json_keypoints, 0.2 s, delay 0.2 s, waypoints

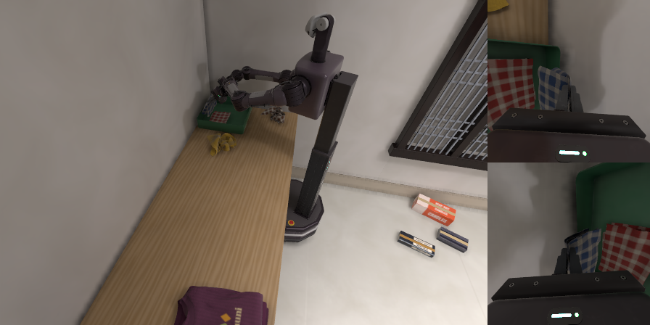R 784 -76 190, 67 38 -64, -60 -22 -77, 4. L 734 61 192, 72 26 -64, 60 22 77, 3. Base. Camera -289 1269 1145, 36 -61 -70, -85 -53 2
{"right": {"points": [703.6, -121.2, 266.4, 791.5, -73.4, 199.0, 776.9, -78.8, 180.6]}, "left": {"points": [647.7, 29.7, 268.6, 741.2, 64.0, 200.6, 727.1, 58.9, 182.6]}, "base": [0.0, 0.0, 0.000]}

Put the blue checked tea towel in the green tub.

{"right": {"points": [702.9, -120.5, 239.0, 790.3, -74.2, 170.1, 776.8, -78.9, 153.4]}, "left": {"points": [648.4, 31.3, 241.6, 740.6, 64.3, 171.6, 728.4, 60.0, 156.4]}, "base": [-0.1, 0.5, 0.000]}
